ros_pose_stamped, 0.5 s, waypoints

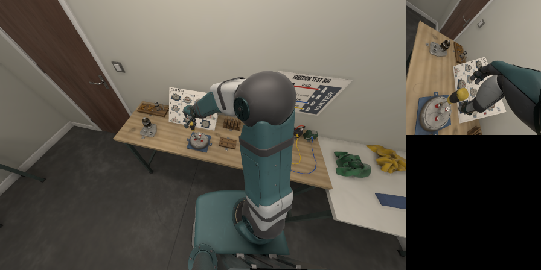R 557 254 330, 17 -5 -98, 81 58 11, 66, tips 15 7 125, 24 88 125, 6 87 125. Base. Head 1 54. Camera 12 174 925, 59 1 -81, 2 -100 0
pose: {position: {x: 0.5567, y: 0.2540, z: 0.3300}, orientation: {x: 0.459, y: 0.884, z: 0.017, w: 0.089}}
gripper: {position: 0.0658}
thumb: {thumb_x: 0.0151, thumb_y: 0.0065, thumb_z: 0.1245}
index: {index_x: 0.0238, index_y: 0.0876, index_z: 0.1255}
middle: {middle_x: 0.0064, middle_y: 0.0871, middle_z: 0.1253}
base: {forward: 0.0000, left: 0.0000, turn_left: 0.000}
head: {pan: 0.017, tilt: 0.943}

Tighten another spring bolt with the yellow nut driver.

pose: {position: {x: 0.5626, y: 0.2534, z: 0.2794}, orientation: {x: 0.459, y: 0.883, z: 0.018, w: 0.094}}
gripper: {position: 0.0660}
thumb: {thumb_x: 0.0153, thumb_y: 0.0066, thumb_z: 0.1245}
index: {index_x: 0.0238, index_y: 0.0879, index_z: 0.1255}
middle: {middle_x: 0.0064, middle_y: 0.0865, middle_z: 0.1253}
base: {forward: -0.0001, left: 0.0000, turn_left: 0.000}
head: {pan: 0.015, tilt: 0.941}
